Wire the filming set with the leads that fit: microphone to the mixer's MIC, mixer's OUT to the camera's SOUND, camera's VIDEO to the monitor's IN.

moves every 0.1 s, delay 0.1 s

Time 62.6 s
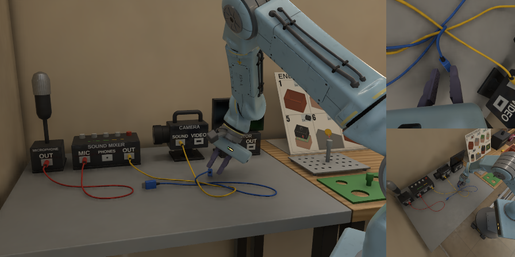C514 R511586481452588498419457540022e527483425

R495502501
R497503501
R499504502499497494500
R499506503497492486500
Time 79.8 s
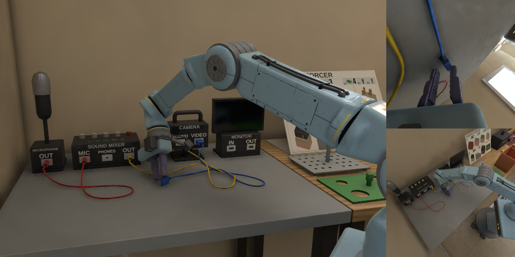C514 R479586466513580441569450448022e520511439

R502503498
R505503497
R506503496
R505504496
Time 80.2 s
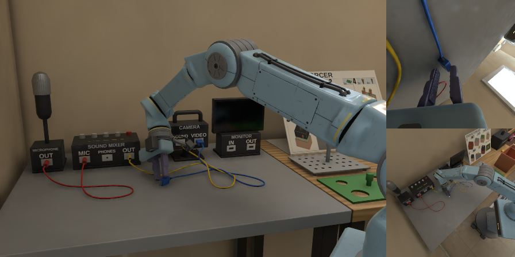C514 R480586465513580441569450448022e520510439

R504505497
R502506499501500502500
R501507500506500508500e501484491
R501508500511500515500e505470486
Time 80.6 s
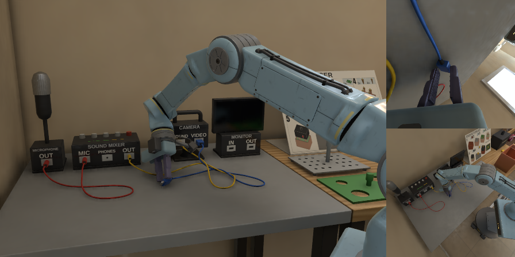C514 R482587464511581442570452447022e521508438

R501510500514500518500
R501509500514500518500
R501507499515500518500
R501506500513501517479
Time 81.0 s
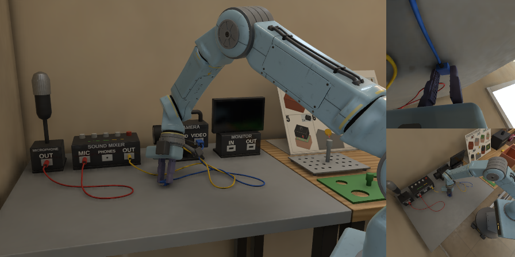C514 R482590463488591460579484440021e525494433

R501503500508501510500
R501501500503500503500
hold
hold
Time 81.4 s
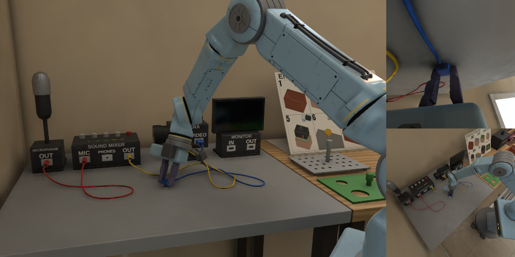C514 R483591463476592469579500439020e531488432

hold
R500488500
R502475501500502499500
R508467505501510497500
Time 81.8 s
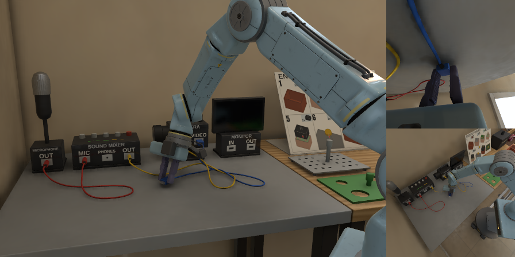C514 R483588463476592469579500439020e531486431

R514467508501519494500
R519475512502529491500
R522487514504537489500e494485476
R523492515504540490500e491489475
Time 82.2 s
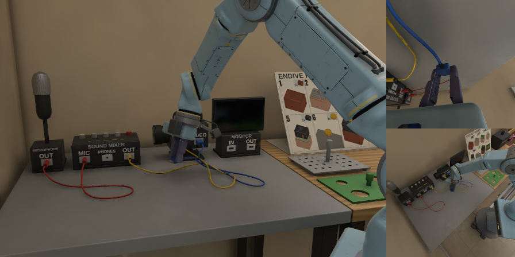C514 R490576467477595480553495415020e534477424

R524492516504542491500
R524494518505542494500
R524496519506542496500
R525497521506543498500
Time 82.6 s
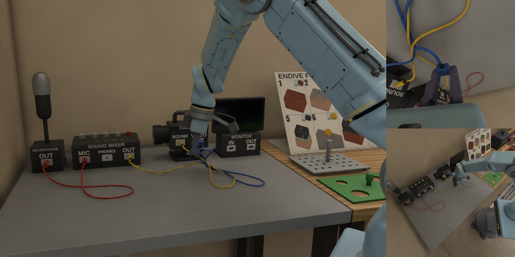C514 R500573475482598500491498400020e531473414

R524500524506542500500e487504490
R524502525506542503500e486507494
R524503527507542505500
R522505531507541506500
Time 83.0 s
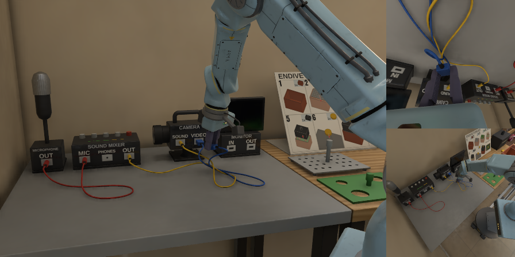C514 R511572485486597520432505427020e526474410

R517508535507539508500
R504512538507530507500
R495515540505520505500
R491514534502510503500
